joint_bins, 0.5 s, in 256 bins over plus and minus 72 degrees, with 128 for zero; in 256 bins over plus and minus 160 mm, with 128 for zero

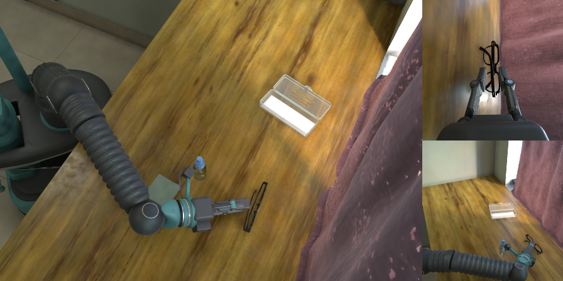R joints 75 42 55 72 70 -167, 461 -685 45, 94 -6 -32, 30 -25 92, 25. Torso joints 133. Camera 251 -1048 1098, 17 46 -87, 95 -32 1

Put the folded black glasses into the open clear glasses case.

125 130 126 128 125 129 66 128
